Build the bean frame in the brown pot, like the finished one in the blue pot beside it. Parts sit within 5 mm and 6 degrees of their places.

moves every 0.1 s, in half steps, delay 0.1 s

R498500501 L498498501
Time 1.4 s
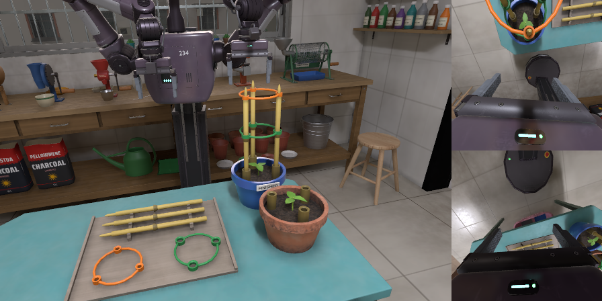C525 R436556494500600500600500500110e365464525 L514545482500600500400500500110e551471550

R498494501 L497494503
R499482504e501484498 L499482504e499482498
R499466504e501466498 L499466502e501466496
R499456504e502456499 L498454501e499456498
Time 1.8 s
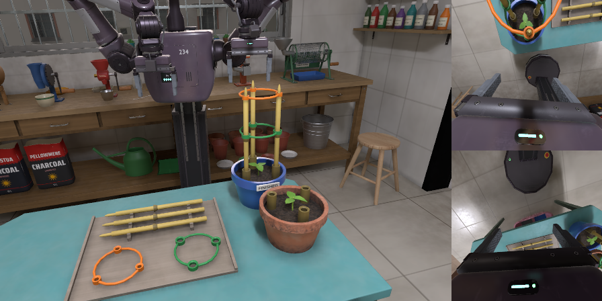C525 R436552494500600500600500500110e365460525 L515541482500600500400500500110e551467550

R498448501e501456504 L497446503e494452500
R498450501e499458502 L497450503e496454499
R498456501e501460498 L498456501e499458498
R499460502e501460498 L499460502e499458496
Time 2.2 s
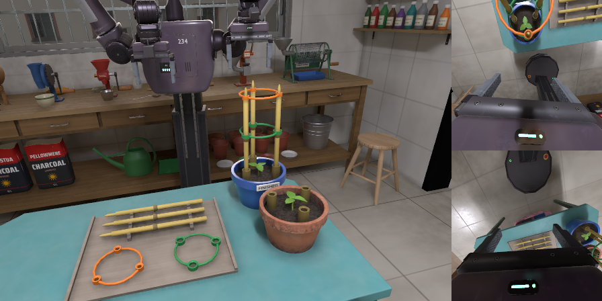C525 R436542494500600500600500500110e365451526 L514530482500600500400500500110e550457550

R499460502e502460499 L499460502e499458496
R499460504e501460498 L499460502e499458496
R497464503e501460496 L497462503e501460496
R497472503e502462492 L497472503e504464493
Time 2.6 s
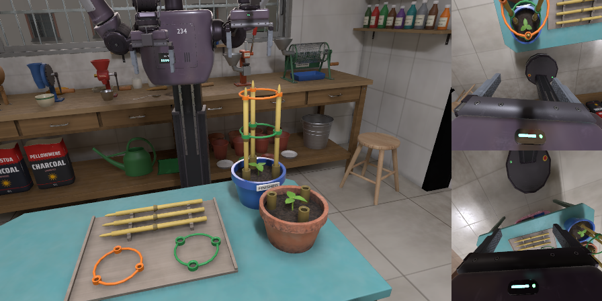C525 R436533494500600500600500500110e365442526 L514521482500600500400500500110e550449550

hold
hold
L499498502
hold
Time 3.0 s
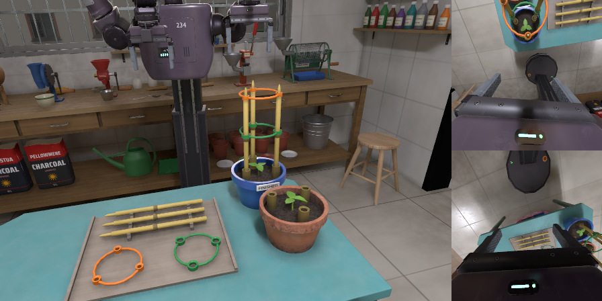C525 R436532494500600500600500500110e365439525 L515520482500600500400500500110e551446549

hold
B500500501
L497498503 B504498507
B510494519
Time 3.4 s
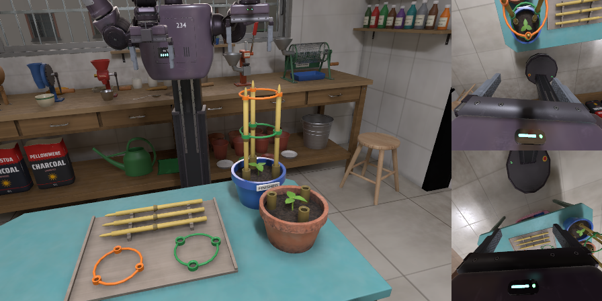C525 R436532494500600500600500501110e365439524 L515520482500600500400500499110e551446550

B518489533
B525485546
B531483556
B535481564
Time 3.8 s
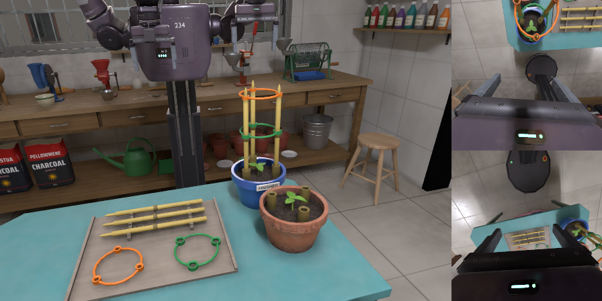C525 R440532483500600500599500514110e367440503 L520520481500600500401500486110e547446553

B538479570
B540478573
R500498504 B541479574
B539480572
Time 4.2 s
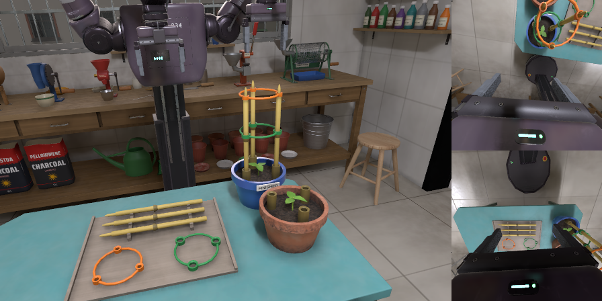C525 R451532465500600500594500535110e375439469 L529520482500600500406500465110e539446558

B536481567
B532482559
B527485549
B520488538
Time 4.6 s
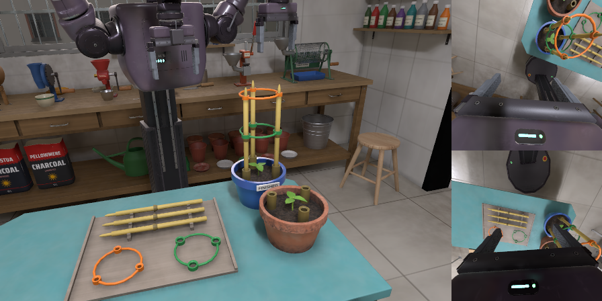C525 R463532453500600500585500552110e387439443 L537520483500600500415500448110e533446561

B513492525
B506497511
hold
hold
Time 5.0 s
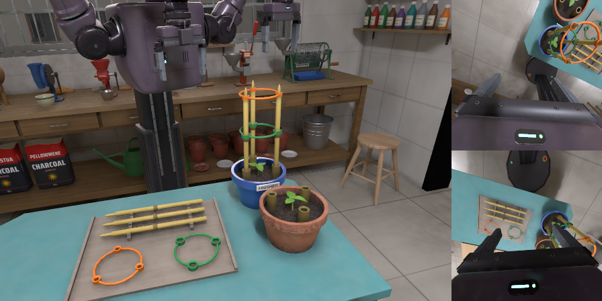C525 R467532450500600500583500556110e391439437 L539520484500600500417500444110e531447561

hold
hold
hold
E495500
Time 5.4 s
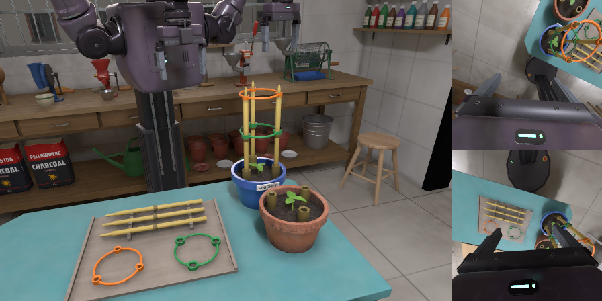C525 R467532451500600500583500556110e391439437 L539520484500600500417500444110e531446561

E474500
E442501
E410501
E390501
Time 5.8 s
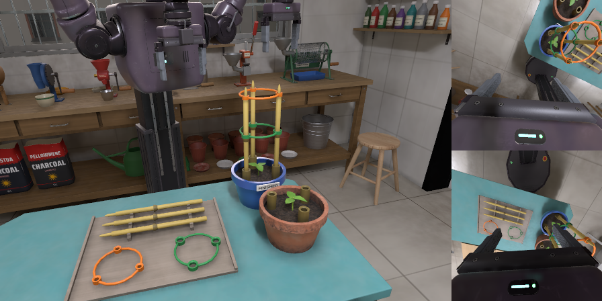C525 R467532451500600500583500556110e391439437 L539520484500600500417500444110e531446561

E386501
E402501
E433501
hold
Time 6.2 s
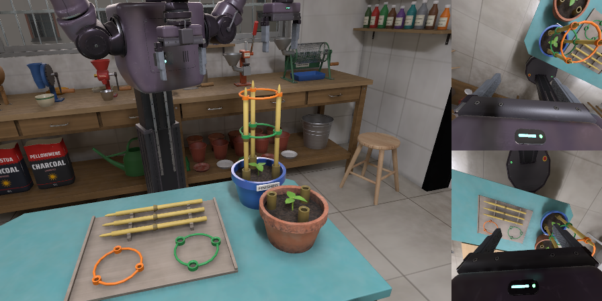C525 R467532451500600500583500556110e391439437 L539520484500600500417500444110e531446561

hold
hold
hold
hold
hold
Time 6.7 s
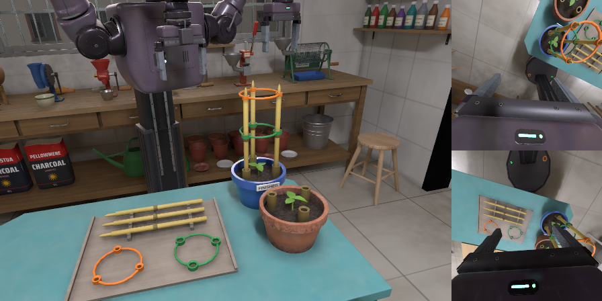C525 R467532451500600500583500556110e391439437 L539520484500600500417500444110e531446561

R502514490500502500460
R508530477500506498460
R515550462501518496460
R521566449501532492500
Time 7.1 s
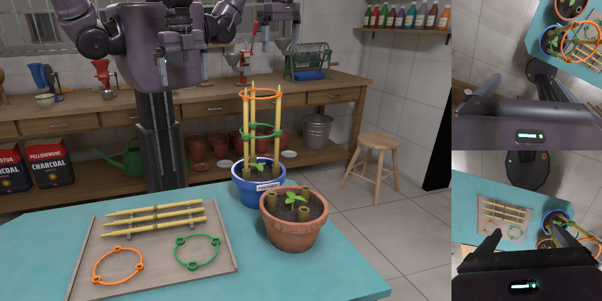C525 R469538446501600500586499550110e395441434 L539520484500600500417500444110e531446561

R524574443504546489500
R524576443506556487460
R522578445506562487460
R517582446508562487462e515552448
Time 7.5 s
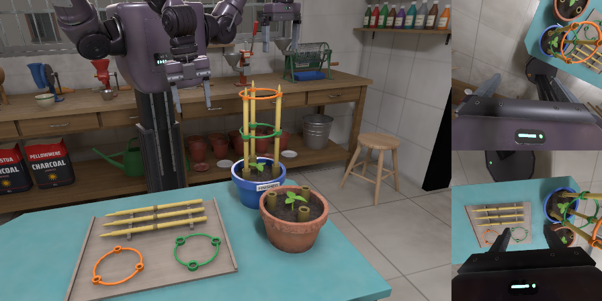C525 R475555433509600503599490512055e400451422 L539520484500600500417500444110e531446561

R514584452511562486500e504568440
R510586455513562486500e488596427
R499590459514562488500e477604433
R490592466514562488500e469606446
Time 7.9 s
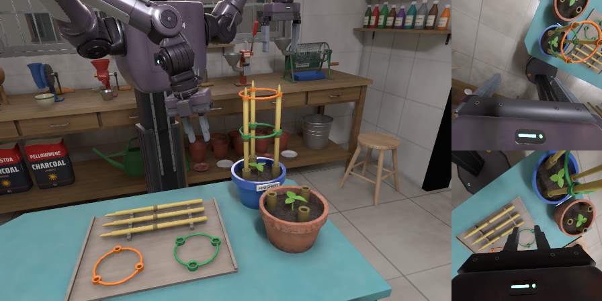C525 R477575423520598505592483465031e398469408 L539520484500600500417500444110e531446561

R482590477516562489500e458602458
R472590487518560489500e446600471
R459586501520558489500e428610482
R449582512520558489500e414606495
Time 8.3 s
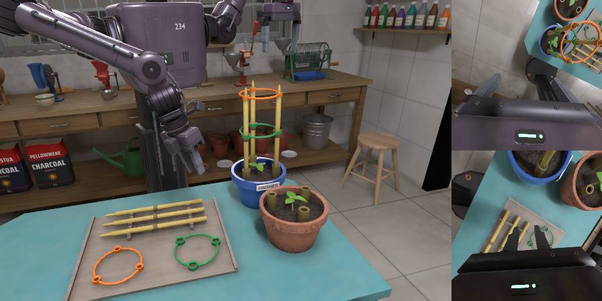C525 R471595420530595507565485426031e386492401 L539520484500600500417500444110e531447561

R439574522522558490500e411584511
R434566531524556492500e410572525
R435558536519546493500
R439550536515532494500e428540532
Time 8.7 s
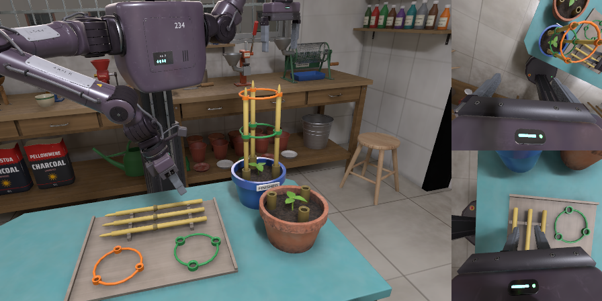C525 R458610425539592508529496404031e367508405 L538520484500600500417500444110e532446561

R452536530509518495500e446530529
R468524521504506499500e468520519
R484512509
R495502503500500500500
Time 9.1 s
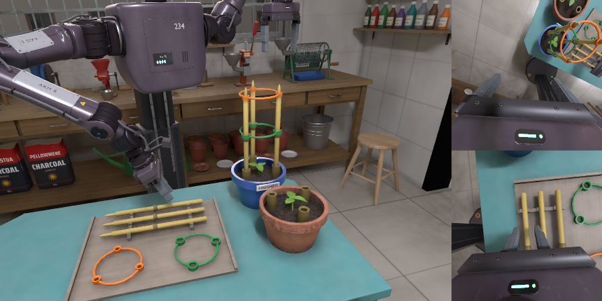C525 R450616430541591509521500402031e359513410 L538520484500600500417500444110e531446561

hold
hold
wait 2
R499498504
hold
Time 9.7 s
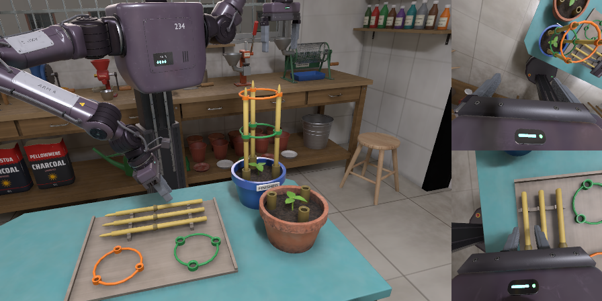C525 R450616430541591509521500402031e358513410 L539520484500600500417500444110e531446561

hold
hold
R502516502
R502534502
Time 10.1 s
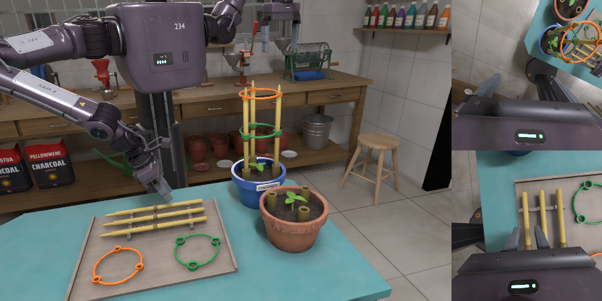C525 R450617430542591509521500402031e359513410 L539520484500600500417500444110e531446561

R502542502
R502540502500500500468
R500532502
R498520502
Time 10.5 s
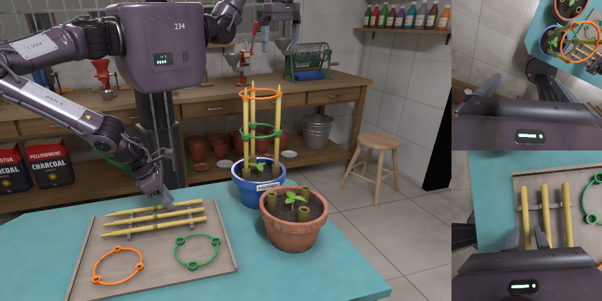C525 R451626430541591509521500402031e363517408 L539520484500600500417500444110e531446561

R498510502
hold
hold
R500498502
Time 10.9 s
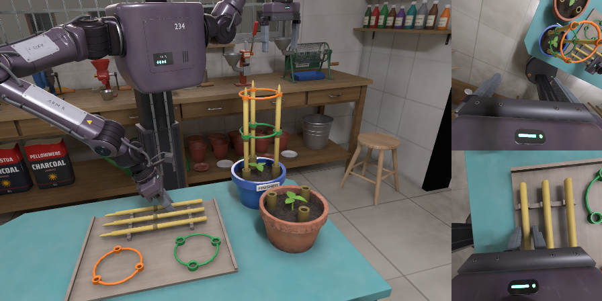C525 R450627430541591509521500402013e364518408 L539520484500600500417500444110e531446561

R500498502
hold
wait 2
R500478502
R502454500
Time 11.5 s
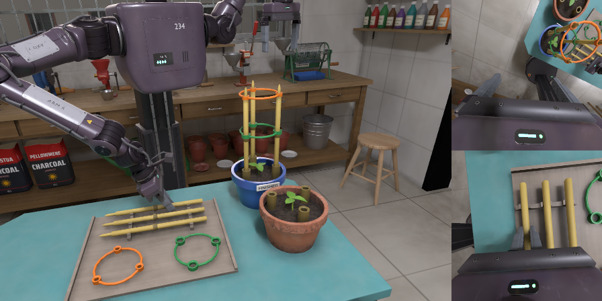C525 R451626431541591509521500402012e363517408 L539520484500600500417500444110e531446561

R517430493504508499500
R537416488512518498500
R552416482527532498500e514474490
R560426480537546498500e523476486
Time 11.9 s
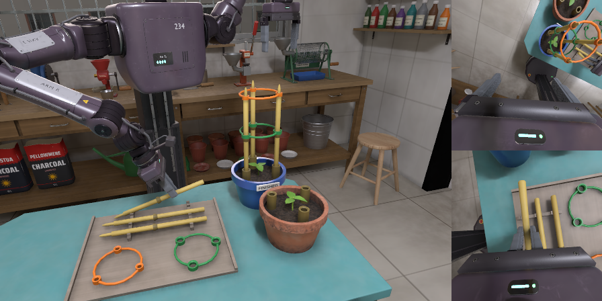C525 R458609428544589512508510401013e361512408 L538520484500600500417500444110e531446561

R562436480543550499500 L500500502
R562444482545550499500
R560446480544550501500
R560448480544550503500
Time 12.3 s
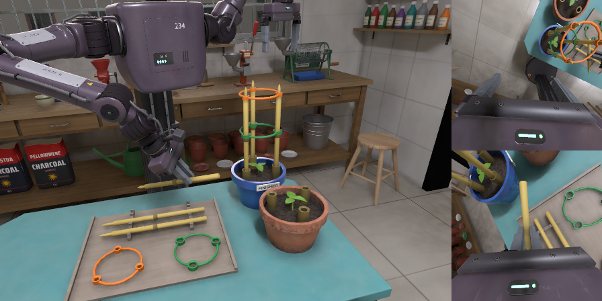C525 R471596423551583523471541414012e367510406 L539520484500600500417500444110e531446561

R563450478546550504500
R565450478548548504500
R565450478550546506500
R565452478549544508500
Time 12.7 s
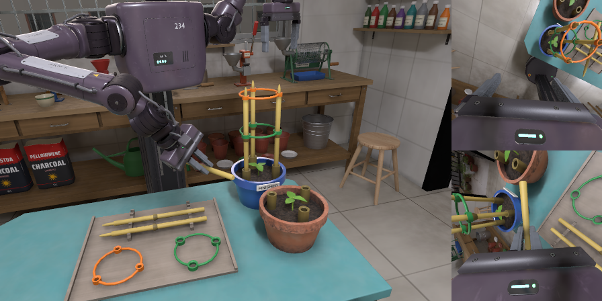C525 R486586418557575532443565449012e374511403 L539520484500600500417500444110e531446561

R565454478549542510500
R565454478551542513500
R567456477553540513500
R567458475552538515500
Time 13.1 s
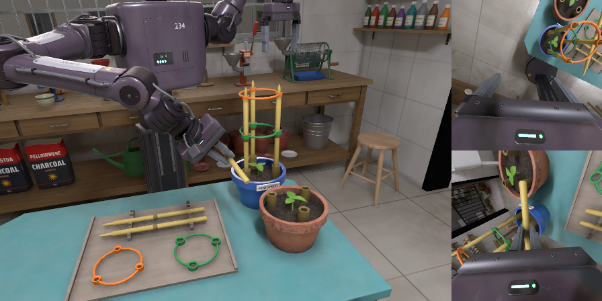C525 R500576413562566541428569496012e384513401 L539520484500600500417500444110e531446561

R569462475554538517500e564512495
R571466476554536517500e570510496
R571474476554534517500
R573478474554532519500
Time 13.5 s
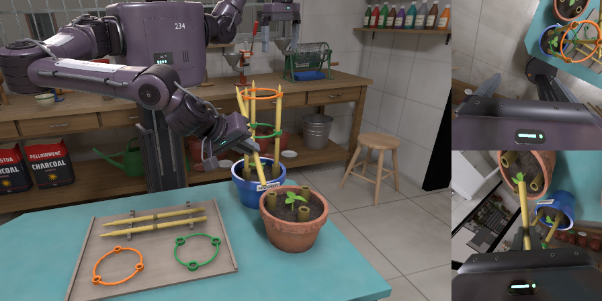C525 R516569407566556550425551542012e398516400 L539520484500600500417500444110e531447561

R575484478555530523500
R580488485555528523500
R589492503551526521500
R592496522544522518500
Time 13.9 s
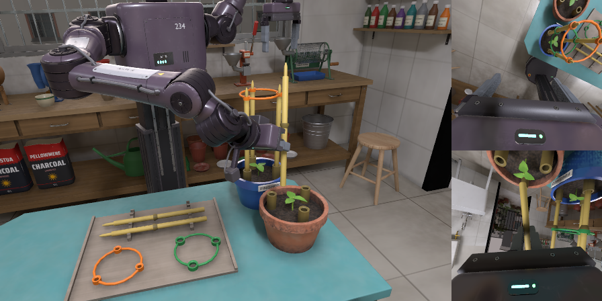C525 R535566404568546557431514571012e420519404 L539520484500600500417500444110e531447561

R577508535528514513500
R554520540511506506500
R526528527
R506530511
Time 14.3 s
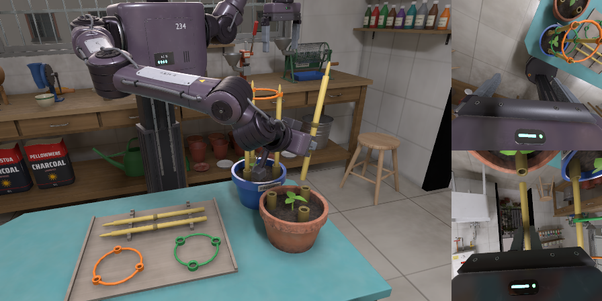C525 R548570411569542559435500576012e434522411 L539520485500600500417500444110e531447561

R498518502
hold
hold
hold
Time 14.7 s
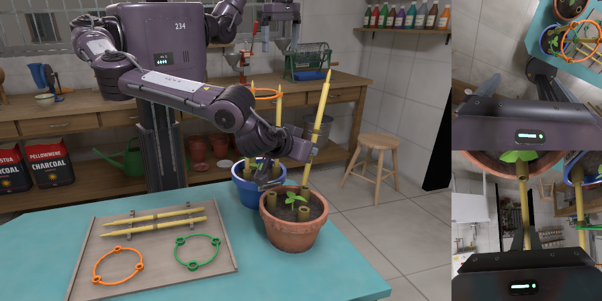C525 R548573411569542558435500576012e435523412 L539520484500600500417500444110e531447561

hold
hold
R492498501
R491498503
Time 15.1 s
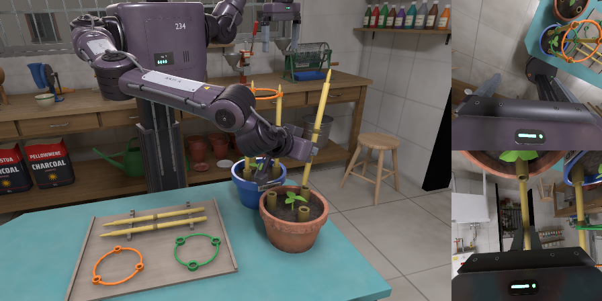C525 R548573411569542558435501576012e435523412 L539520484500600500417500444110e531447561

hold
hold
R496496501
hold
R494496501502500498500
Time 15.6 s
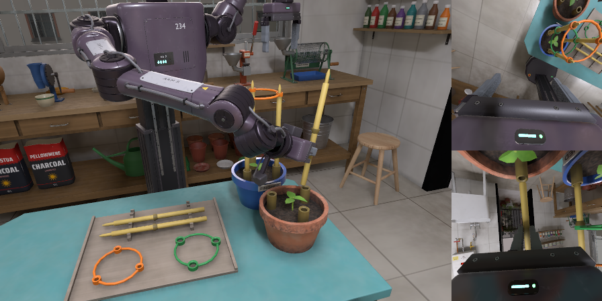C525 R548573411569542558435501576012e434523412 L539520484500600500417500444110e531447561

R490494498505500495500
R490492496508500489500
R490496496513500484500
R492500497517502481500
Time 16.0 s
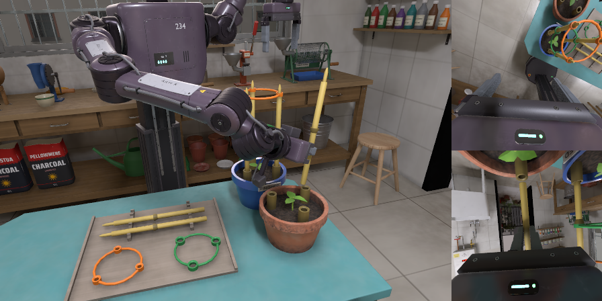C525 R547572410571536560435501576012e433525412 L539520484500600500417500444110e531447561

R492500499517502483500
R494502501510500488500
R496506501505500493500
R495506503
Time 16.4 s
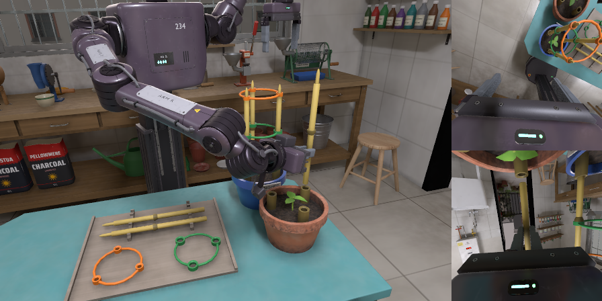C525 R546573409575522563436500577012e434529414 L539520484500600500417500444110e531447561

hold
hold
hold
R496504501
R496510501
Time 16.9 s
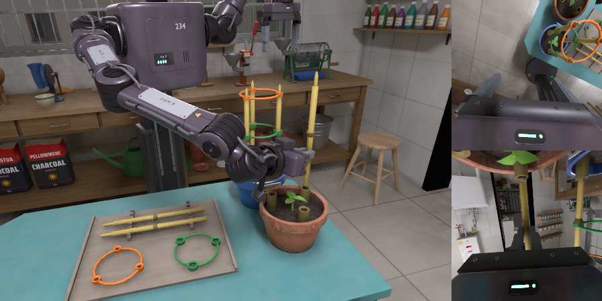C525 R546574409575521563436500577012e434530414 L539520484500600500417500444110e531447561

R495514503498498498500
R495518503
R495524503500500500500
R496528501
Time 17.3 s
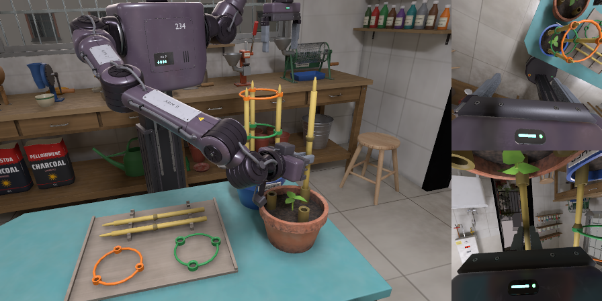C525 R546578409575521563435501576012e437531416 L539520484500600500417500444110e531447561

R496530501
R496532501
R495526503
R495516503
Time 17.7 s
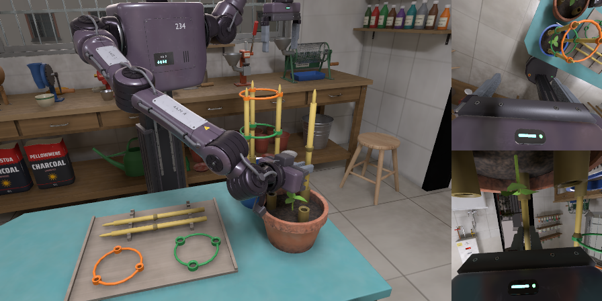C525 R546586409574521563435500576012e442533421 L539520484500600500417500444110e531447561

R495506503
hold
hold
R495498503500500500520
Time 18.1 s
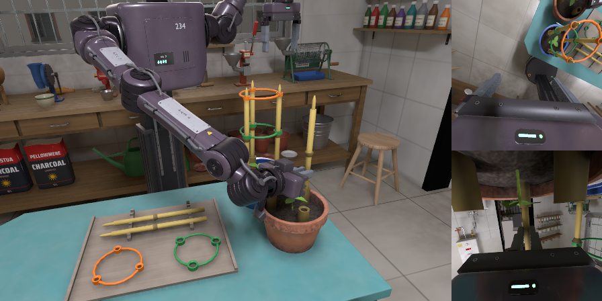C525 R546587409575520563435500576012e443533423 L539520484500600500417500444110e531447561

hold
hold
hold
hold
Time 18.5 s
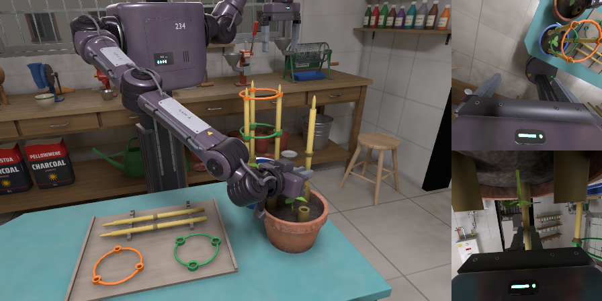C525 R546587409574521563435500576028e443534423 L539520484500600500417500444110e531447561

hold
R492494501
R477490490
R457486480498500500500
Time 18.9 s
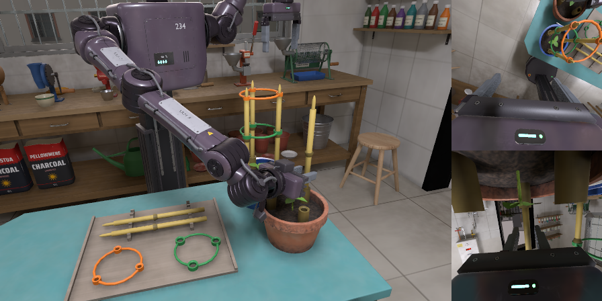C525 R546587409574521564435500576032e442533422 L539520484500600500417500444110e531447561

R427492477492500497500
R403502486481498493500
R403510496462492485500
R415516508445488478500
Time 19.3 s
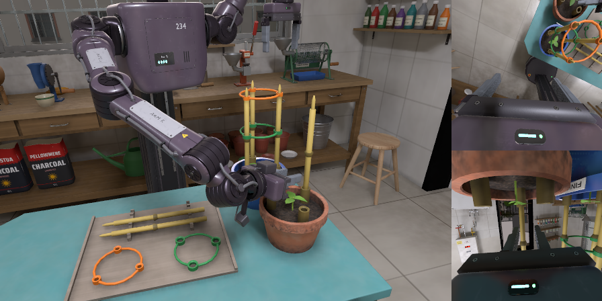C525 R530587404575525561435511575032e418535409 L539520484500600500417500444110e531447561

R433520515439484477500
R440522516439482479500
R443522515437480479500
R441522514438478481500e440468486
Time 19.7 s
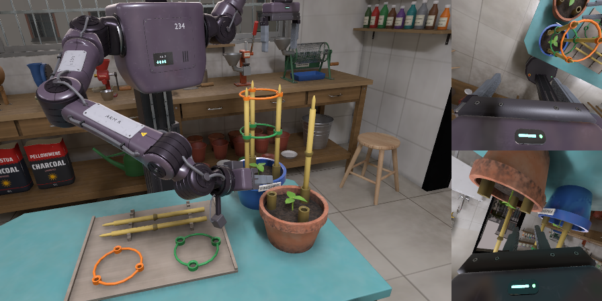C525 R516592406573540555432552552032e399533405 L539520484500600500417500444110e531447561

R441522514440474484500
R441522514440472484500
R441522514440470486500
R443520513440468486500
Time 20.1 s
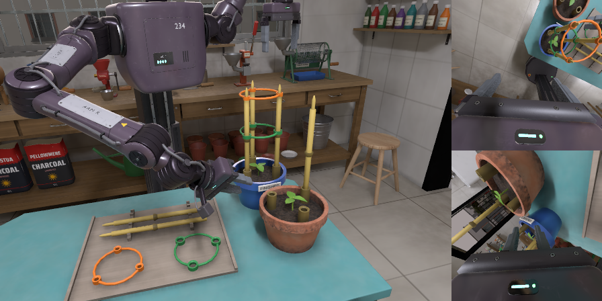C525 R503597409569555547435576508032e387525403 L539520484500600500417500444110e531446561

R441522512441466488500
R441522514443464490500
R441522514444462493500
R441522512446460493500
